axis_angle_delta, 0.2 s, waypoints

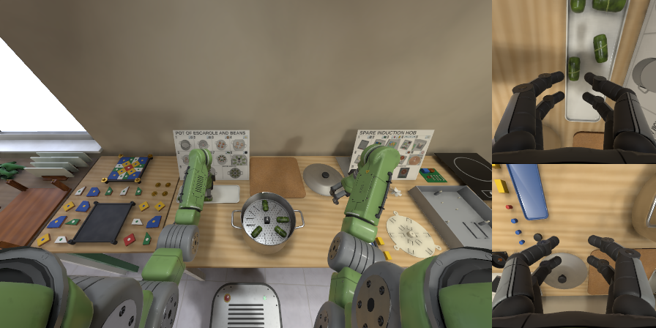R 455 -412 202, 0 0 -100, 0 100 0, 43, tips 18 -30 146, 18 30 146, -18 30 146, -18 -30 146. L 553 198 92, -1 7 -100, 100 3 0, 30, tips 18 23 146, 18 -23 146, -18 -23 147, -18 23 146. Base. Head 0 49. Camera 111 -1 827, 65 0 -76, 0 -100 0

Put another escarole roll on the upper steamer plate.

right position: 0.0 0.0 0.0; gripper: 4.4; thumb: 0.0 0.0 0.0; index: 0.0 0.1 0.0; middle: 0.0 0.1 0.0; ring: 0.0 0.0 0.0
left position: 0.0 0.1 -0.6; rotation: 0.08 0.19 0.98 0.3; gripper: 3.0; thumb: 0.0 0.0 0.0; index: 0.0 0.1 0.0; middle: 0.0 0.0 0.0; ring: 0.0 0.0 0.0
base: 0.0 0.0 0.0
head: -0.2 0.0
